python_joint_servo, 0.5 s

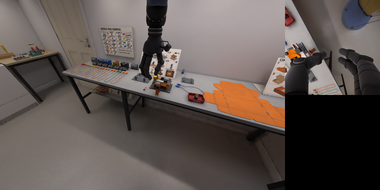R joints 142 22 -114 113 -69 43 46, 621 -27 1052, 0 0 -100, -68 74 0, 36, tips 0 -30 176, 15 28 178, -15 28 178. Torso joints 455. Base. Head 3 38. Camera 140 1 1283, 78 4 -62, 5 -100 0
arm.servo_j([2.479, 0.389, -1.988, 1.967, -1.209, 0.747, 0.795])
arm.gripper.move(0.036)
arm.move_thumb(0.000, -0.030, 0.176)
arm.move_index(0.015, 0.028, 0.178)
arm.move_middle(-0.015, 0.028, 0.178)
torso.move(0.455)
base.move(0.000, 0.000, 0.000)
head.move(0.051, 0.666)

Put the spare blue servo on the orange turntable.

arm.servo_j([2.480, 0.388, -1.989, 1.966, -1.210, 0.748, 0.793])
arm.gripper.move(0.035)
arm.move_middle(-0.015, 0.029, 0.178)
base.move(-0.035, 0.000, -0.068)
